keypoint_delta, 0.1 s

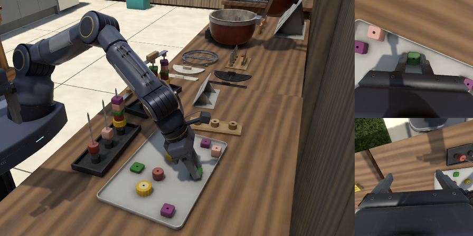R -375 375 540, 0 100 0, 48 0 88, 110. L 49 606 689, 42 91 -6, -13 0 -99, 33. Base. Camera 627, 0 54 84, 100 0 0

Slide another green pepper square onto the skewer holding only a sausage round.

R500500500500500500500500500 L479462504499501503500501494 B500500500
